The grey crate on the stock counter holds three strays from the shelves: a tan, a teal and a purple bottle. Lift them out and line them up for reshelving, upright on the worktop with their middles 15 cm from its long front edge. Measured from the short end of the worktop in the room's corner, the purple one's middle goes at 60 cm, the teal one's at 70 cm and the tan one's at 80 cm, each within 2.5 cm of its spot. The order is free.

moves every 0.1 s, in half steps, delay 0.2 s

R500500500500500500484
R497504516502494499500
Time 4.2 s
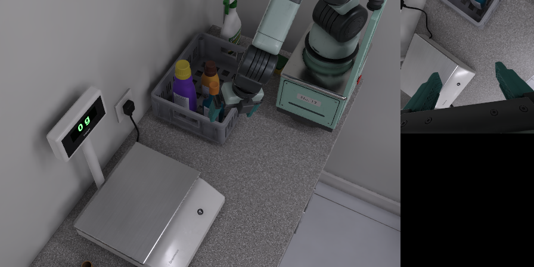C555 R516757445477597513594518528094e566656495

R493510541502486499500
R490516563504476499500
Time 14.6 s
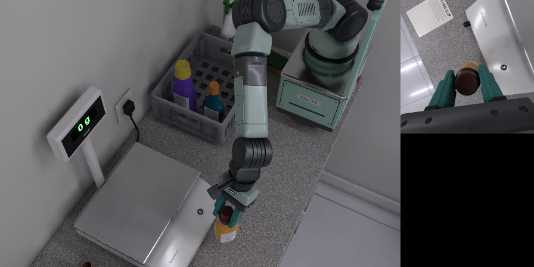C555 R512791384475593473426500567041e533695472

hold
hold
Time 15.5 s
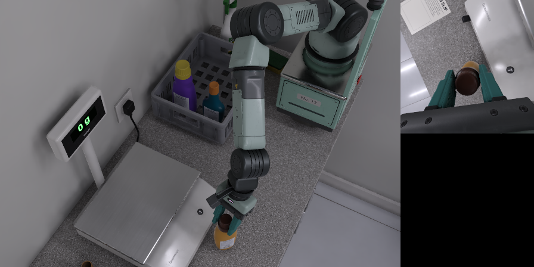C555 R512800384475593473426500567041e532700468

hold
hold
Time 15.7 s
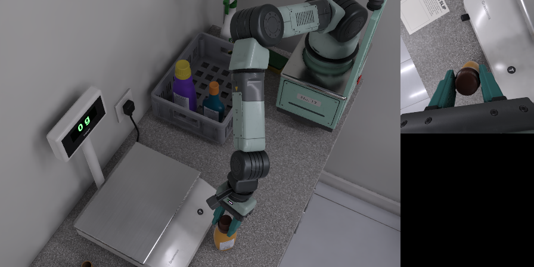C555 R512802384475593472426500568041e532701468

hold
R500502500500500500537
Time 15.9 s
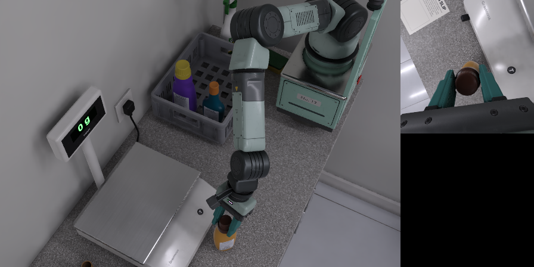C555 R512802384475593472426500568041e532701468

hold
hold
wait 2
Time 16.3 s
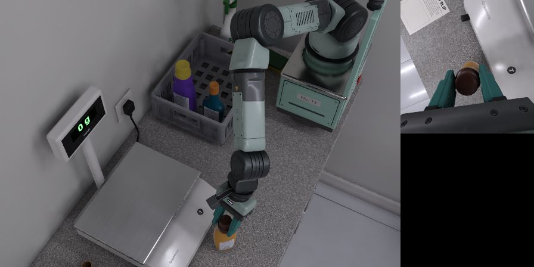C555 R512802384475593472426500568041e532701468

hold
hold
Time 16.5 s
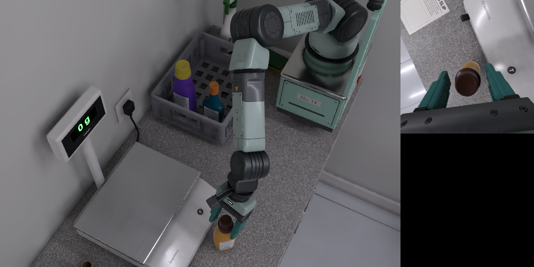C555 R512802384475593472426500568070e532701467

hold
R504488505
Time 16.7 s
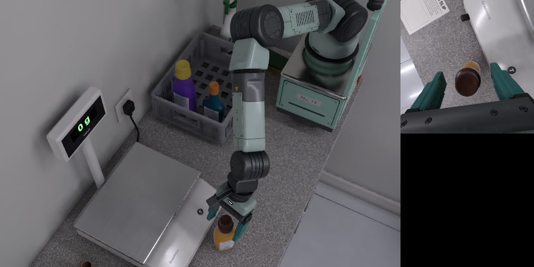C555 R512802384475593472426500568078e532701467

R510464511
R518444527500502500500e507450531
R523432553500506500500e513430548
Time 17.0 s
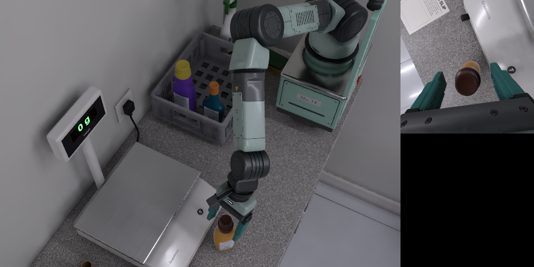C555 R512801385475593472426500568078e532701468

R519440578500512500500e519420559
R509454599500514500500
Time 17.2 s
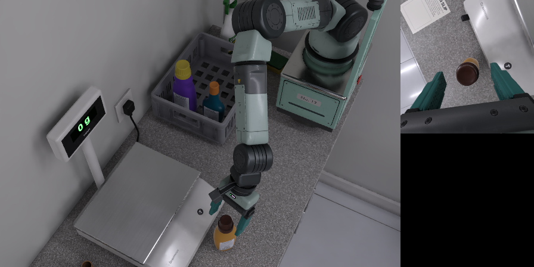C555 R514795387475593472427500568078e533695471

R498472609500516500500
R491482612500516500500
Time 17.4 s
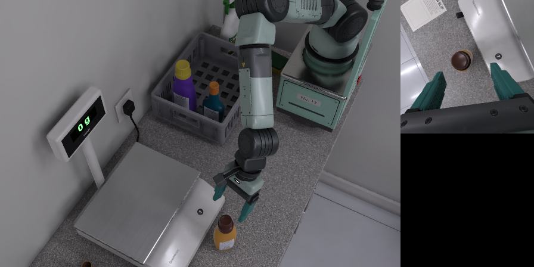C555 R516789395473593473429500571078e535687477

R489486612500518500500
R489488612500518500500
